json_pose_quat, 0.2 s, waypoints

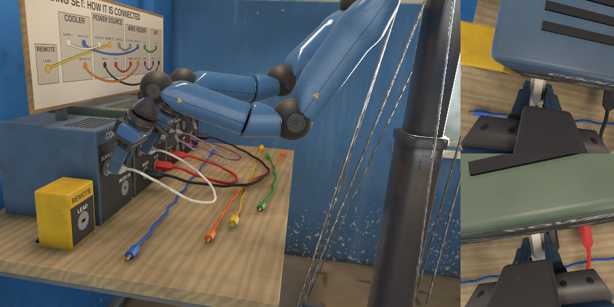R 656 113 149, 47 0 -88, 1 -100 0, 26. L 655 308 148, 47 -2 -88, -1 -100 2, 26. Base. Camera 239 1118 427, 16 -95 -26, -98 -18 5
{"right": {"position": [0.656, 0.113, 0.149], "rotation": [0.000, 0.970, 0.005, 0.243], "gripper": 0.026}, "left": {"position": [0.655, 0.308, 0.148], "rotation": [0.012, 0.970, -0.004, 0.242], "gripper": 0.026}, "base": [0.000, 0.000, 0.000]}

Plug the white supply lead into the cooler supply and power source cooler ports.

{"right": {"position": [0.669, 0.113, 0.158], "rotation": [-0.002, 0.968, 0.001, 0.252], "gripper": 0.000}, "left": {"position": [0.668, 0.308, 0.157], "rotation": [0.012, 0.968, -0.005, 0.252], "gripper": 0.000}, "base": [-0.001, 0.000, 0.000]}
